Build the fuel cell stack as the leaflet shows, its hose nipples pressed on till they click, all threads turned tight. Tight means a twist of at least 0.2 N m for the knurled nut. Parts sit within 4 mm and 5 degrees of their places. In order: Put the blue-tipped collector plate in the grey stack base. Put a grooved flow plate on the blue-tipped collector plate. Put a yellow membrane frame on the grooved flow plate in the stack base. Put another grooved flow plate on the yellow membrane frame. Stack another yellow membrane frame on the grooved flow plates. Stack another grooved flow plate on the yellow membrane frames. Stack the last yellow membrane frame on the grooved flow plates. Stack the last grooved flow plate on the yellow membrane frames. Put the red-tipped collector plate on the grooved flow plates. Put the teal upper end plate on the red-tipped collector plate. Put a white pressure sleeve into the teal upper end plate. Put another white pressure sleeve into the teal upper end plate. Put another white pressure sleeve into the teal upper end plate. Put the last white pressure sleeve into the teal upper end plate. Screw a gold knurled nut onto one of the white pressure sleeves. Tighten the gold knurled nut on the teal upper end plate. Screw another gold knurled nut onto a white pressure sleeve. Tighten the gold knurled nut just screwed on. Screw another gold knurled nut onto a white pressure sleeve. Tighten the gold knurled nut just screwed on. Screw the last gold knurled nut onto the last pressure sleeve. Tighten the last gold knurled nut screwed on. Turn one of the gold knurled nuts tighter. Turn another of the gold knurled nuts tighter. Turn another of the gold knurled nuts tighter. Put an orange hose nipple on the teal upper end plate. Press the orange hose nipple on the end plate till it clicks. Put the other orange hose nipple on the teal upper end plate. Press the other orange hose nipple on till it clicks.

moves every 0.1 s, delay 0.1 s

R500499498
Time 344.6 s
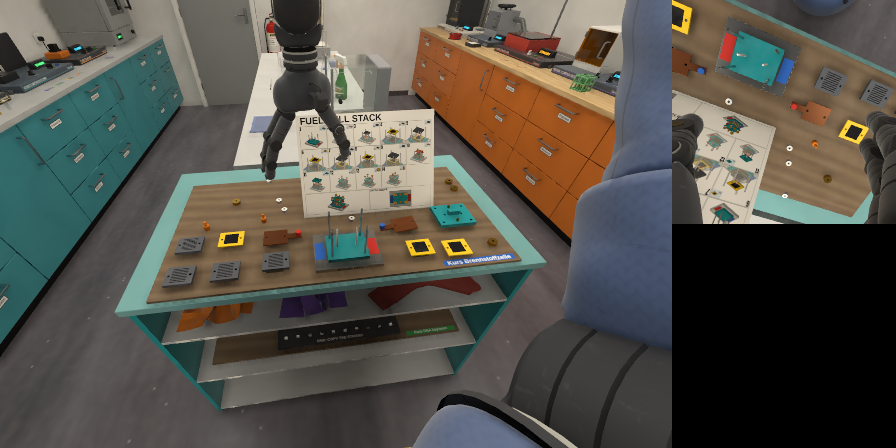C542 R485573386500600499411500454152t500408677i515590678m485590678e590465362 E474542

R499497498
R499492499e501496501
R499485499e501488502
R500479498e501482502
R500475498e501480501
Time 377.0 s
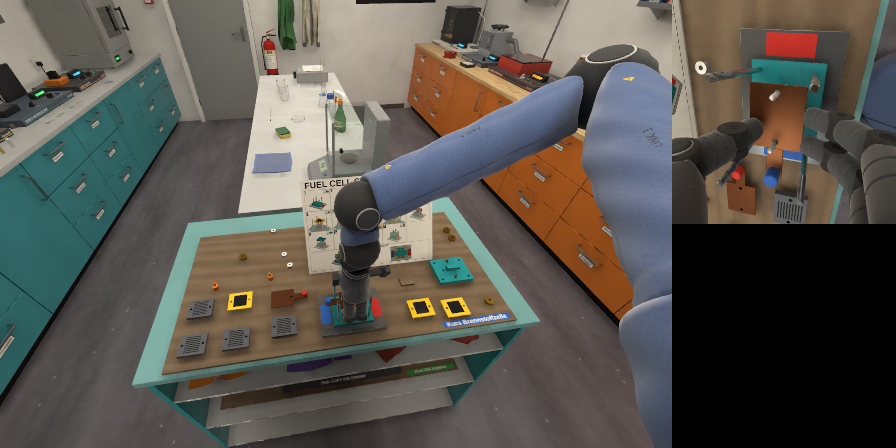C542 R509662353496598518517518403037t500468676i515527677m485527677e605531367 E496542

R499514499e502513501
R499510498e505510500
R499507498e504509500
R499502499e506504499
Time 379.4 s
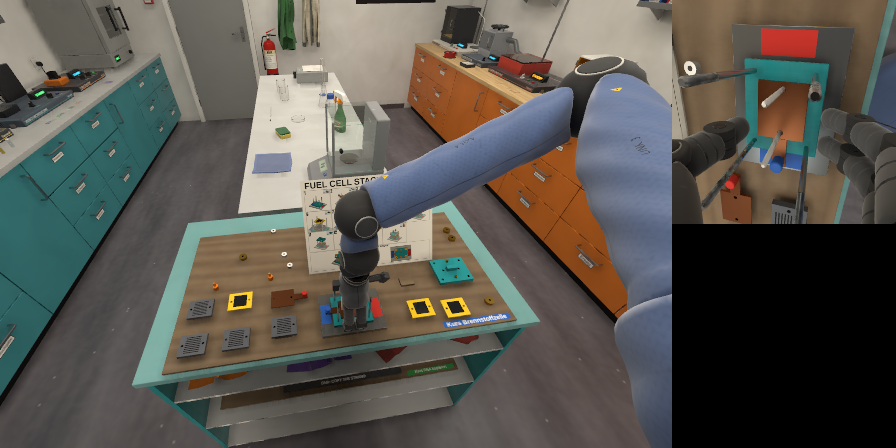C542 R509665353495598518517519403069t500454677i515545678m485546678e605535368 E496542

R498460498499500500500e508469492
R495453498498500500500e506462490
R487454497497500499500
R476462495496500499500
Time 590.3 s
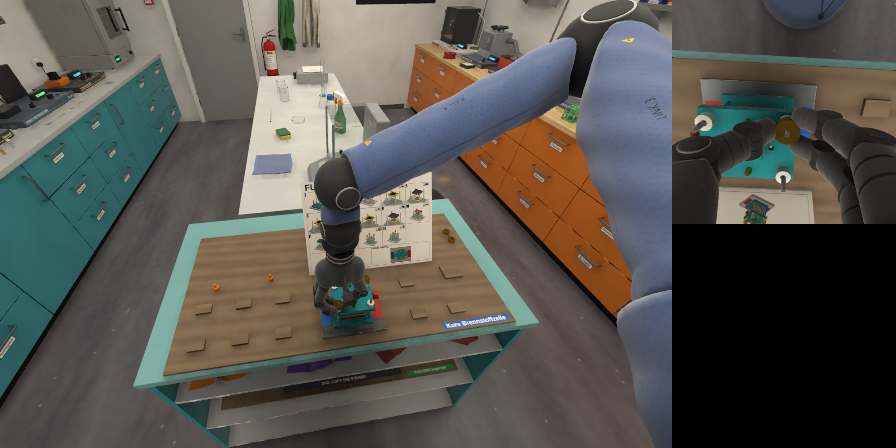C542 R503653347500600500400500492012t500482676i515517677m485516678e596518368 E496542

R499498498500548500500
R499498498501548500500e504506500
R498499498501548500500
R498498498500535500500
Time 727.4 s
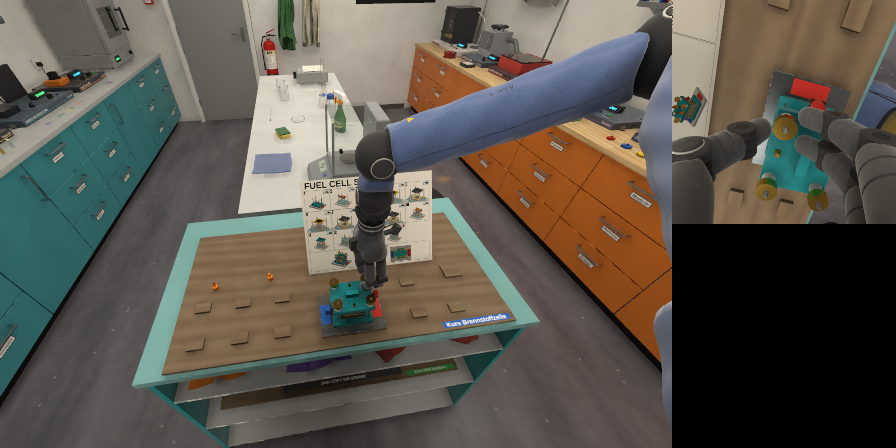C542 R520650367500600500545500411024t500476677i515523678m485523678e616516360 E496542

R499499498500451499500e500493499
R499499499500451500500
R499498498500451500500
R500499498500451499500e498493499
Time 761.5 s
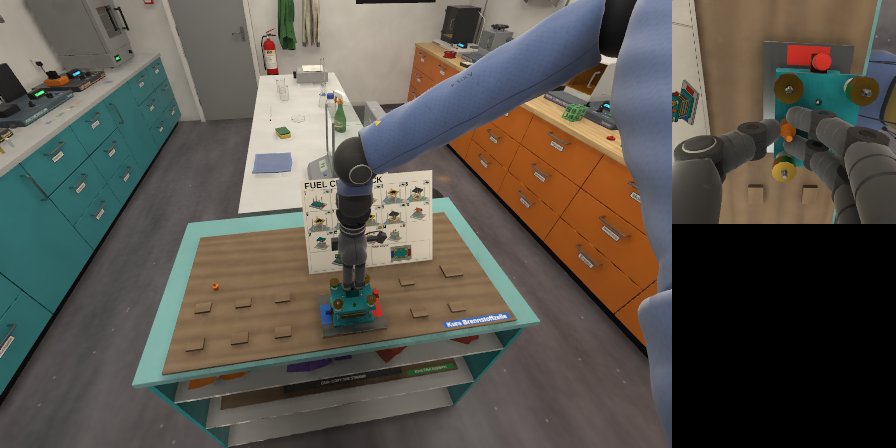C542 R510653365500600495515495401003t500486676i515512678m485511678e598504363 E496542

hold
Rt500501499i500499499m500500499
Rt500497500i500504500m500504500
Rt500495500i500506500m500507500
Rm500507500
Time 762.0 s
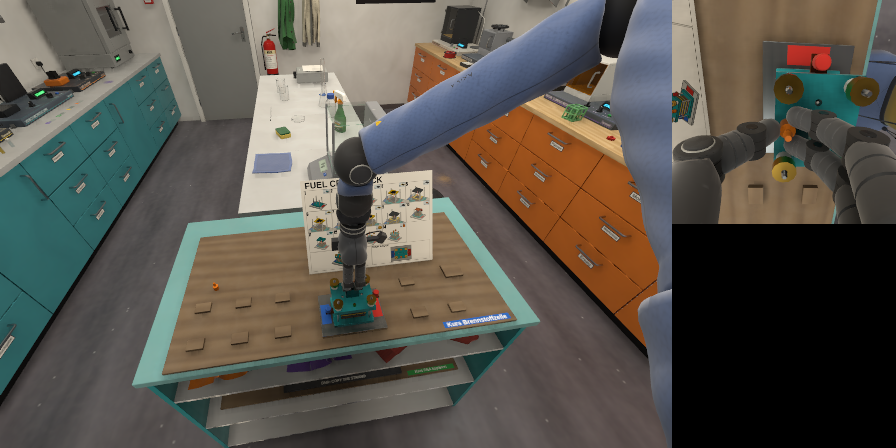C542 R510653365500600495515495401005t500485676i515512678m485511678e598504363 E496542

Ri500507501m500506500
R499498498m500506501
R499494497i500507502
R499489497501500500500m500505501
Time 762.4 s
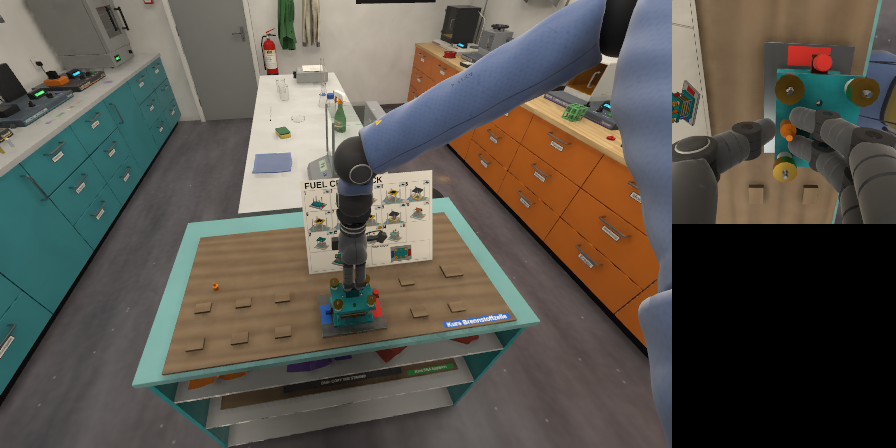C542 R510653365500600495515495401012t500481676i515515677m485516677e598503363 E496542

R498485498502500500500m500504501
R498483498i500500501m500499500e501488495
R499483496502500500500i500498499
R500485493502500500500i500497499m500497500
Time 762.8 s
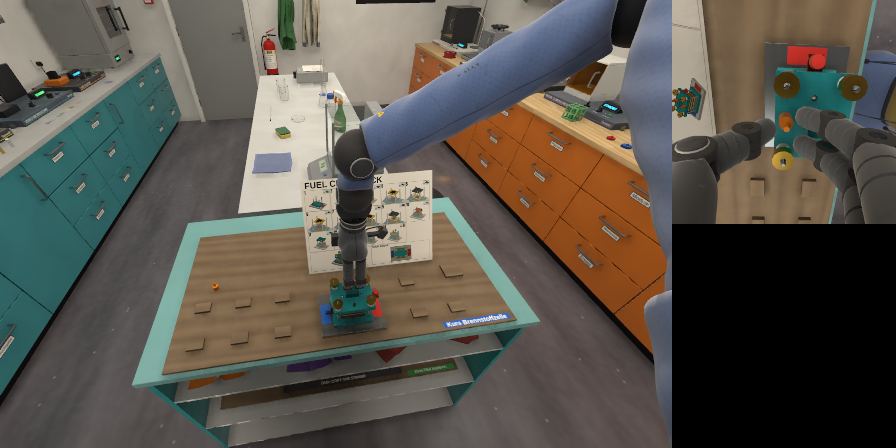C542 R510648365500600497515497401017t500481676i515521679m485520678e599500361 E496542

R501493488502500500500
R501499486
R501501487501500499500
R500500491
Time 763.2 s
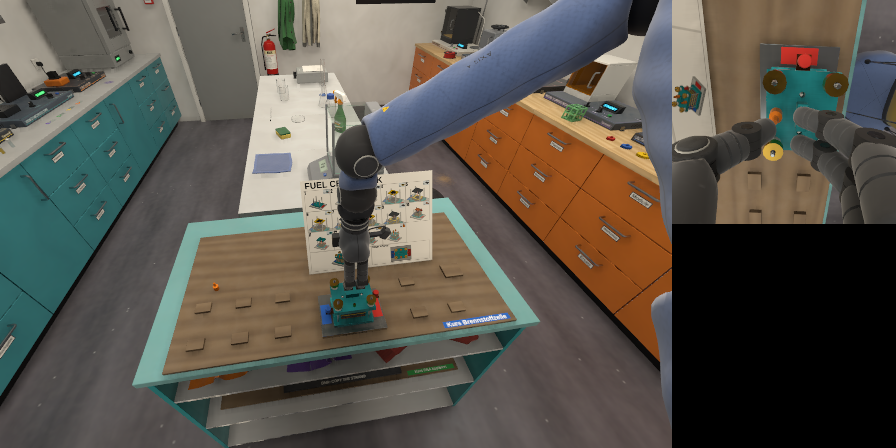C542 R510645361499600500515500401015t500481676i515518678m485518678e600497360 E496542

R499500495
hold
hold
R499500499
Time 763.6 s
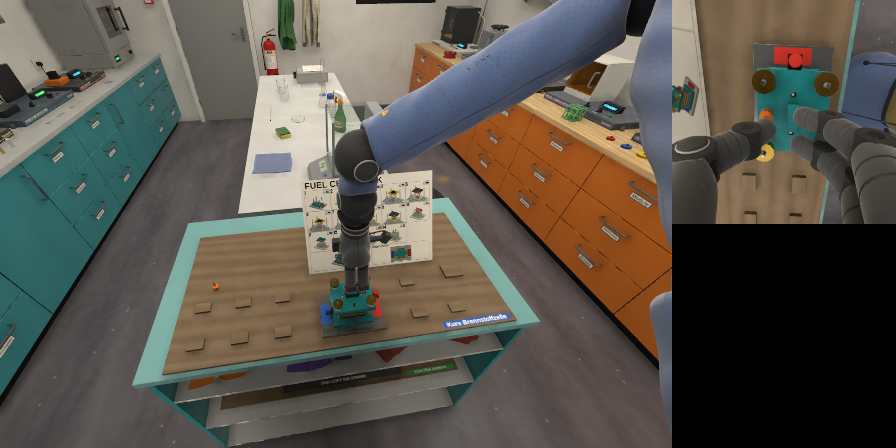C542 R511645359500600500515500401015t500481676i515518678m485518678e599497360 E496542

R499502499
R499503499
R499503499
R499504499
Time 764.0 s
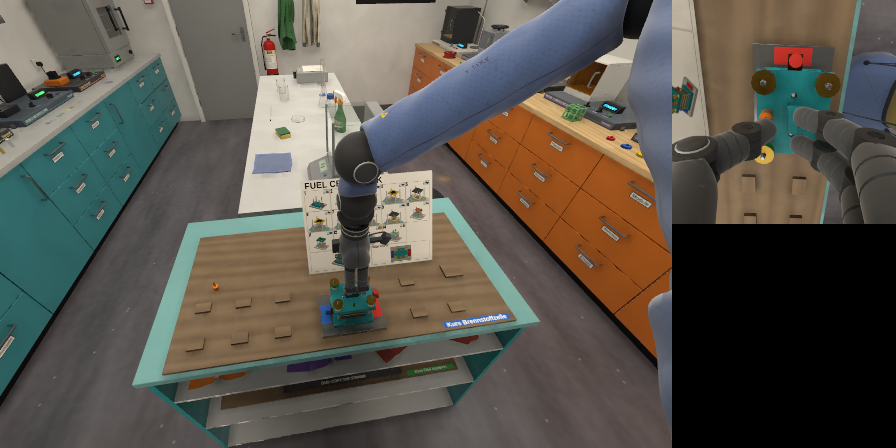C542 R511646359500600500515500401014t500481676i515518678m485518678e599498360 E496542

R500506499
R500507498500500500500
R500509498t500497502
R500510499t500496503
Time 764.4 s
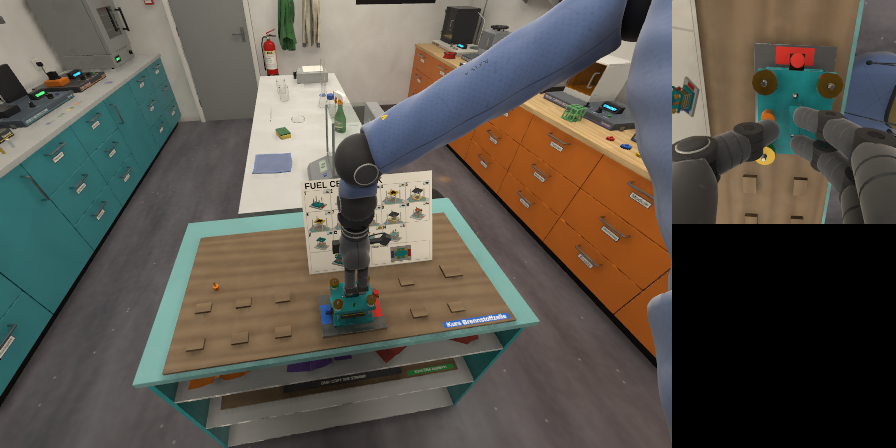C542 R511647360500600502515502401011t500484674i515518678m485518678e599499361 E496542

R500511498t500495504
Rt500493505
R500511497t500492505
Rt500491505
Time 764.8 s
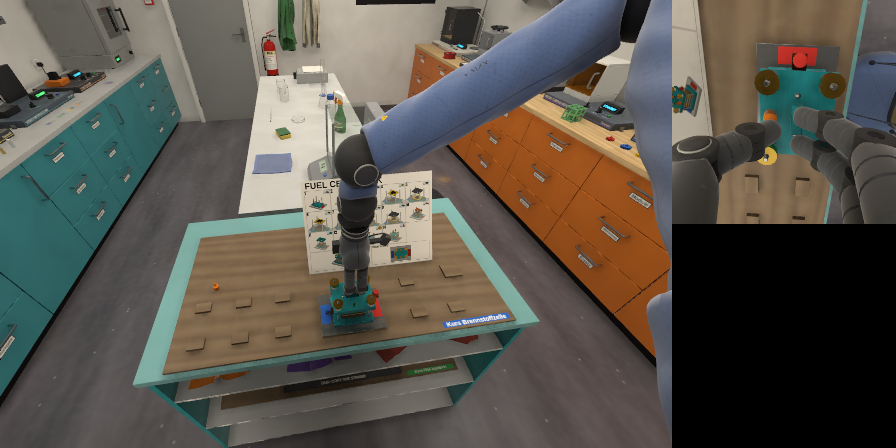C542 R511647360500600503515503401010t500486674i515518678m485518678e599499361 E496542

Rt500489506
Rt500489506
Rt500484506i500503500m500503500
R500508496t500483506
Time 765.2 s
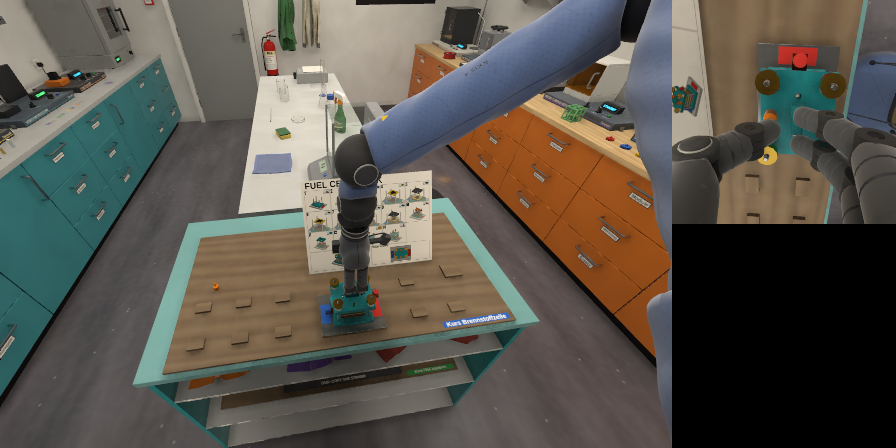C542 R510647360500600503515503401011t500485675i515518678m485518678e599499361 E496542

R500504496t500482505m500503500e501501500
R500499498t500483505
R499494499t500484504
R498489499t500491502
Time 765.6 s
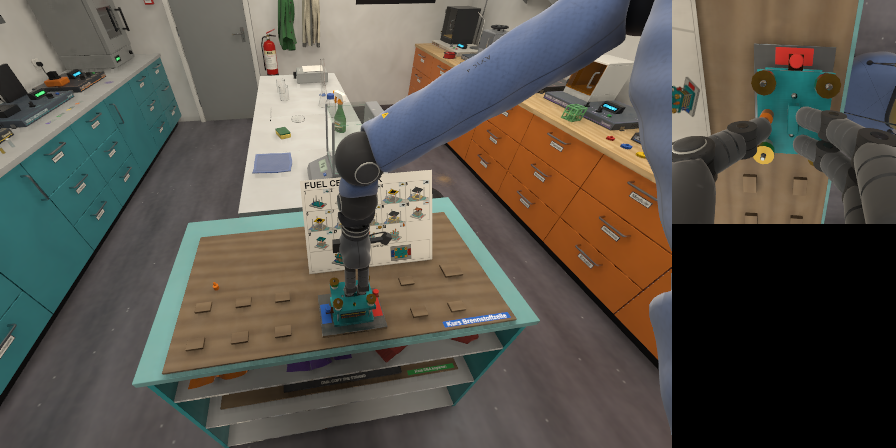C542 R511646359500600502515502401028t500471679i515521678m485521678e599497360 E496542

R495484498t500507498
R484483500500497500500t500511497
R471486503500493500500t500509497
R457491506500489500500e462495509
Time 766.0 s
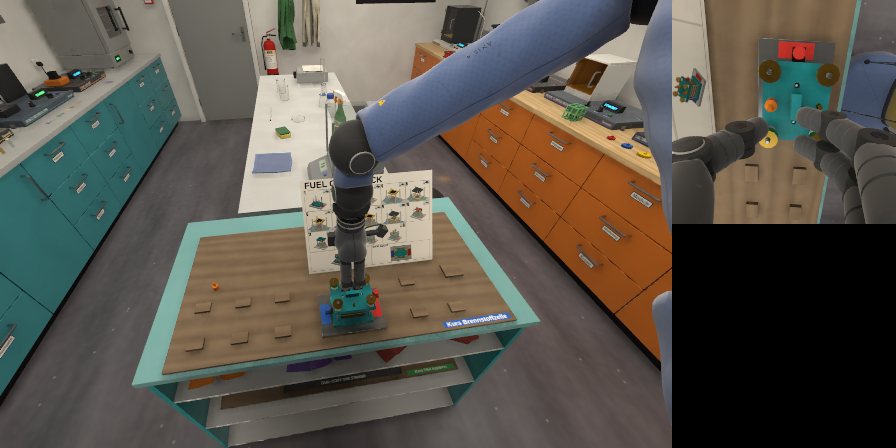C542 R506640359500600501518501402024t500475678i515521678m485521678e598494359 E496542

R447496509500485500500t500502499e452497511
R443500509500481500500e447501511
R443504508500478500500e447505510
R444507508500477500500e447507509
